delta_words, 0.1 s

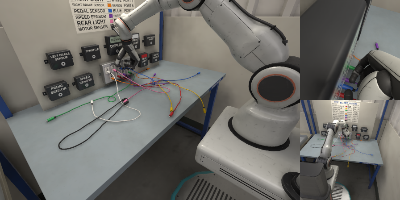R -195 322 937, -52 85 -6, 62 43 66, 7, tips 25 46 155, 25 88 157, 9 60 102, -14 57 91, -30 55 84. Base. Camera 422, -1 52 86, 100 2 0

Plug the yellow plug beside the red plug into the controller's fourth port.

R right 9 up 15 near 1 tipaway 0 close 1t500500500i500499500m500501502r500500502l501500500 B500500500
